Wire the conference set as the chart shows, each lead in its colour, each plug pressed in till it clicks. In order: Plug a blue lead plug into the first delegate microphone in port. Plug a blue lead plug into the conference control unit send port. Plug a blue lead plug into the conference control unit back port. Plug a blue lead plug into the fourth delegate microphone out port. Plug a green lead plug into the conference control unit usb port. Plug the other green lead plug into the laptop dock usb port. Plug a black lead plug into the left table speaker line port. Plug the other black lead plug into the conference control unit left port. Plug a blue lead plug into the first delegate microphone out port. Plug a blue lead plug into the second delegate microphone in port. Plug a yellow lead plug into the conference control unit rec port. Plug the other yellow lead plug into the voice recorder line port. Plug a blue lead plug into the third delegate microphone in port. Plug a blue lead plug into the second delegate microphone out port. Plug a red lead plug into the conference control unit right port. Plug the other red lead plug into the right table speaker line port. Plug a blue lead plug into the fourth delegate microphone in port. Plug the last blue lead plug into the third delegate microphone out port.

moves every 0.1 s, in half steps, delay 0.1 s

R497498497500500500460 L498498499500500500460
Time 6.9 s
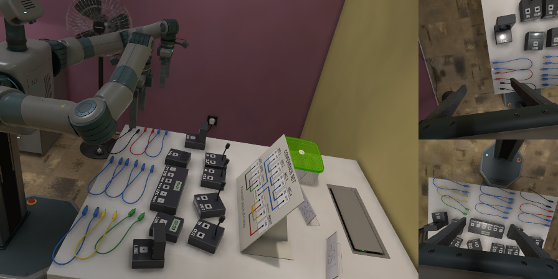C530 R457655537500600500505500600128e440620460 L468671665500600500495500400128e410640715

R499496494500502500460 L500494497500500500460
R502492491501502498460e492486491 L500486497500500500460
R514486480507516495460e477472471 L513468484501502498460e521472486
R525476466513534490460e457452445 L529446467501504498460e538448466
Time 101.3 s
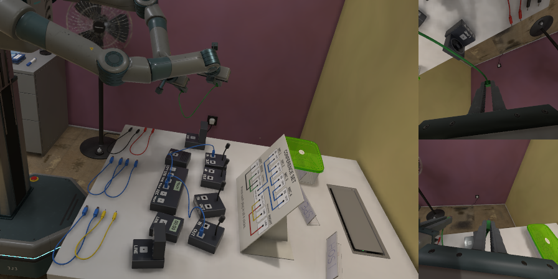C530 R531644618525561576595499470011e434610537 L494668645533562572409500542015e441581662

hold
hold
hold
hold
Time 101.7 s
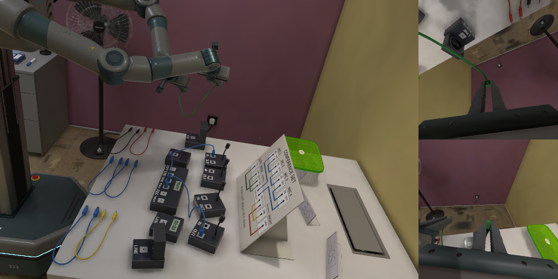C530 R531643619525561576595499469011e434610538 L495668646533562572409500542015e441581663

hold
hold
R496496502
hold
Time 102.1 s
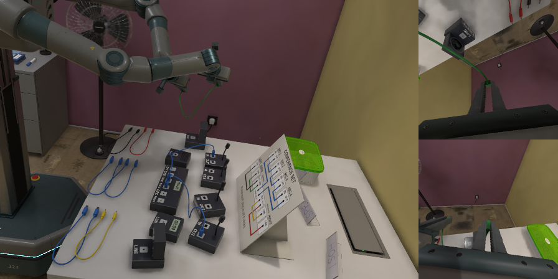C530 R532644619525561576595500469011e434610538 L495668646533562572409499542015e441581663

hold
hold
hold
R492490504 L496490502
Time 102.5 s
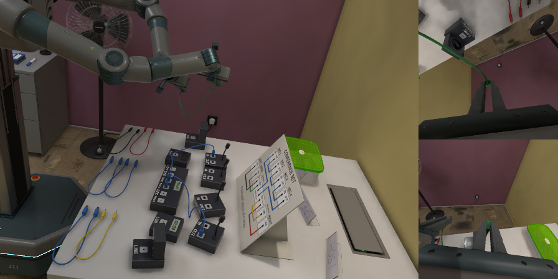C530 R532644619525560576595500469011e434610538 L495668646533561572409500542015e441581663

R486480504 L492476501497500497500
R472462506493500499500 L481446498489496491500
R455450507483500502500 L468418495478492482500
R438450504471498504500 L454400491463486473500
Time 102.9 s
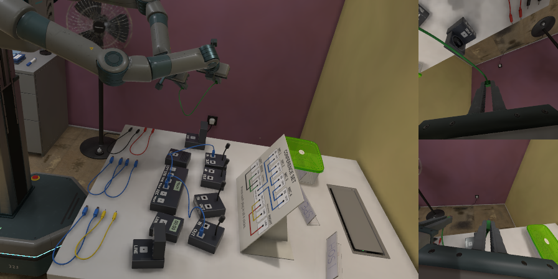C530 R529640619525562574595499469011e434609536 L493663645534563570409504541015e442578665

R427462498458498507500 L442398486449480464500e494414593
R425484488450496508500 L435410481440474459500
R428498480444496509500 L436426477435470460500
R434512470443496510500 L439444471431466464500
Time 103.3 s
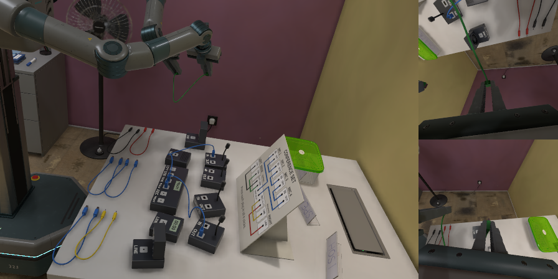C530 R517634619522579557596494471011e435601530 L484646642543573553410535524015e441563681

R436520461441498512500 L441456465427464469500
R436530455440496513500 L440470459425462472500
R435536450439496512500 L440480456421460477500
R434544441437494514500 L440492454418460480500
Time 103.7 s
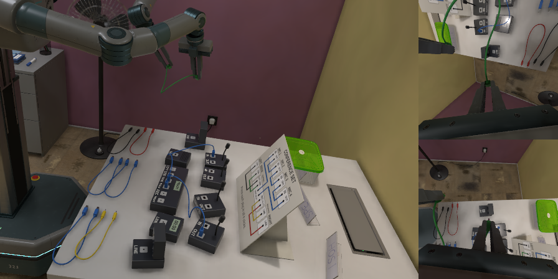C530 R506639612516595526596491475011e437591533 L473638636550582528418555484015e438560697

R435552434438496516500 L441504449416460486500e486560571
R435562424436496518500 L442518445415460493500
R434574416435496519500e506502546 L444528439416460499500
R433590404435494519500e506498541 L446544433421462505500
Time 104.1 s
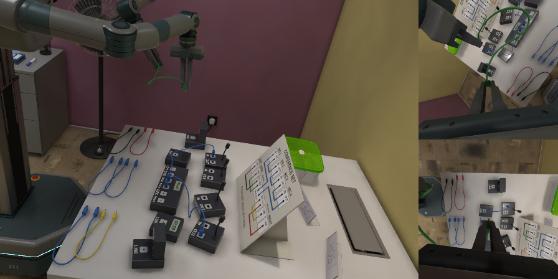C530 R495649600507599488598491481011e439587539 L463640627553585497432541439015e436570710

R436602399438494519500e506498541 L450556431427466508500
R441612392445496517500e505506535 L457568432442474507500
R447616395453498516500e500532526 L465572438457480506500
R456622399464498512500 L474578443473490504500
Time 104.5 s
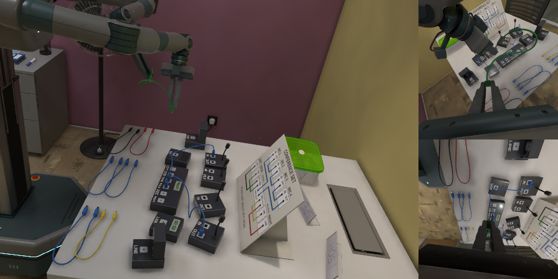C530 R485667582497588453599496487011e440586545 L455650615553581473446508416015e434590716

R462626404474500510500 L480580448
R470630411 L488584454
R476632416 L492582460
R481628428 L495578468e493556471
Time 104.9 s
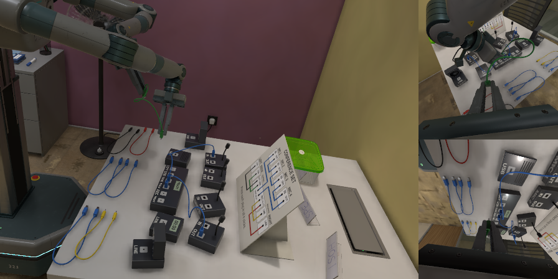C530 R478690565492580440599500487011e438598544 L453665606552579468448500414015e432607711

R485618442500498500500 L496572476e492546478
R492596460 L500560487500498500500e492536488
R495574475 L499548494e491530495
R496546489e487542507 L498530496
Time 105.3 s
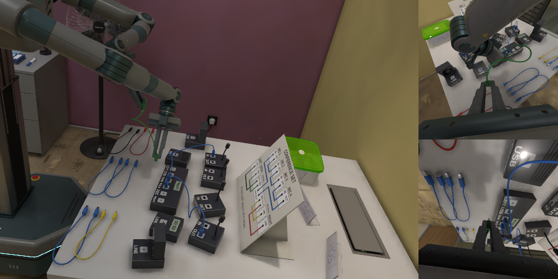C530 R476711555492580440599501487011e435611541 L452677602553579469449500414015e431616706

R497524495 L498516499
R498508499
L497500500
hold
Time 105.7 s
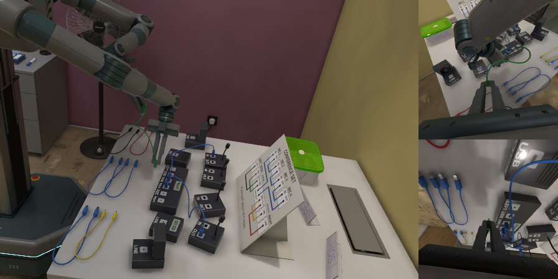C530 R476716554492580440599500488011e433616541 L453681602553579469449500414015e430618706

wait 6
R498498499
hold
hold
R504498498
R513500497
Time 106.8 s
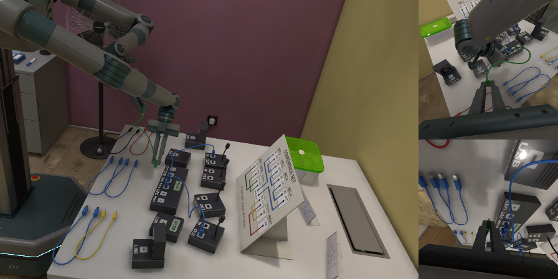C530 R476716554492580440599500488011e433616541 L452681602553579469449500414015e430619706

R530502498
R542504498
R555504499
R557504497500500497500
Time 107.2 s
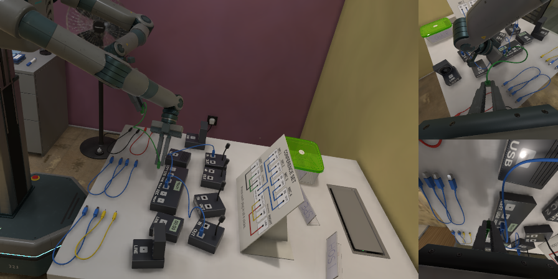C530 R481716554492580440599501487011e433617545 L452681602553579469449500414015e430619706

R551504498
R541504497
R527500499
R514498499
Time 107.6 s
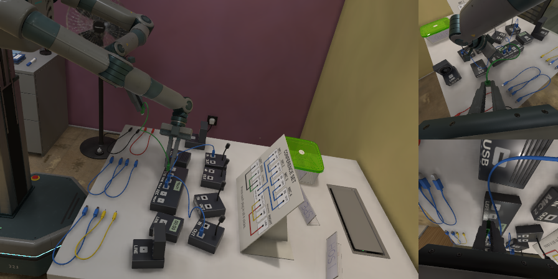C530 R491718553492580440599500487011e432620556 L452681602553579469449500414015e430619706

R504498498
hold
hold
hold
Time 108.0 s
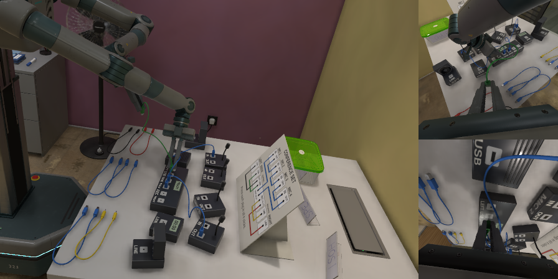C530 R493718553493580440599500487011e432621560 L452681602553579469449500414015e430619706

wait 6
R494496498
hold
R496496499
hold
hold
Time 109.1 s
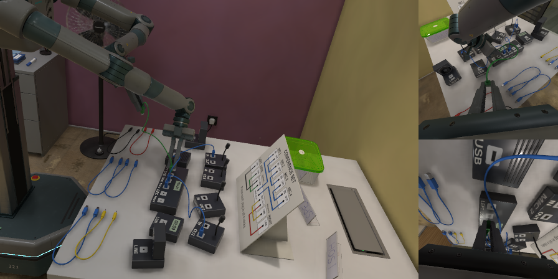C530 R493718553493580440599500487011e432621559 L452681602553579469449500414015e430619706

R497502500
R497508500502500501500
R497510500
R497510500
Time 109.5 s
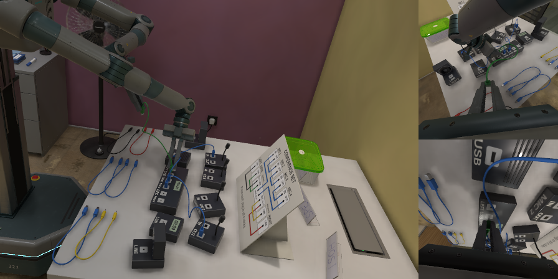C530 R493719553492580440599500487011e431622561 L452681602553579469449500414015e430619706

R497508500
R496508499
R496508499
R496508499
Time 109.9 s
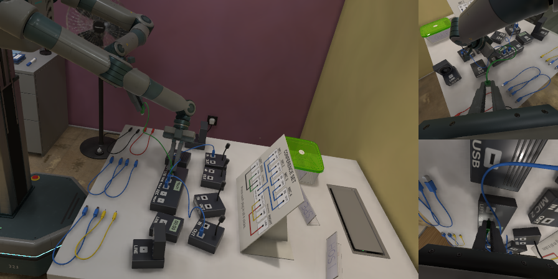C530 R493721553492580441599501487011e430624564 L452681602553579469449500414015e430619706

R496506499
R496504499501500498500
hold
hold
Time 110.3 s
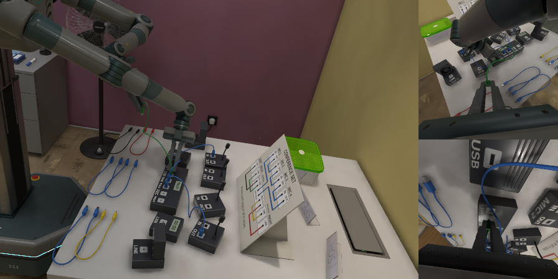C530 R493722553492580440599500487011e429626567 L452681602553579469449500414015e430619706

hold
R496506499
R496510499
R496512499
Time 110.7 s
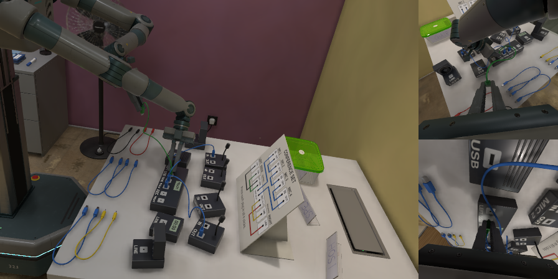C530 R493722553492580440599500487011e429626567 L452681602553579469449500414015e430619706

R496514499
R497514500e477524554
R494514501e470528571
Re479522545
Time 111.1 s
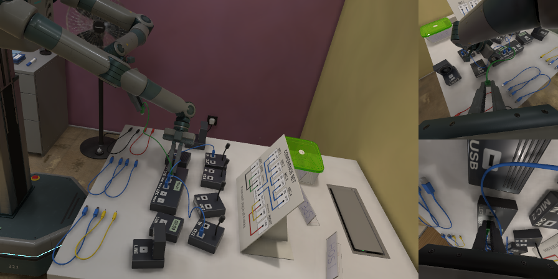C530 R493723553491580440599501486011e427628572 L452681602553579469449500414015e430619706

R493514499e494508501
Re503502477
hold
hold
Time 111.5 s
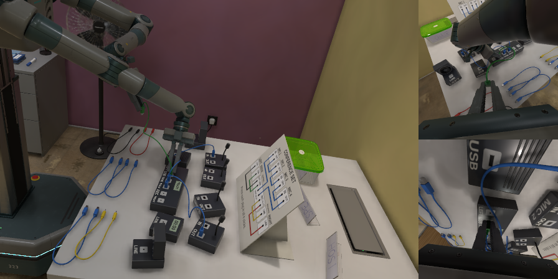C530 R493723553492579439599500487011e425629577 L452681602553579469449500414015e430618706

hold
hold
R496508499e508496471
R496500499504500498515e519486451
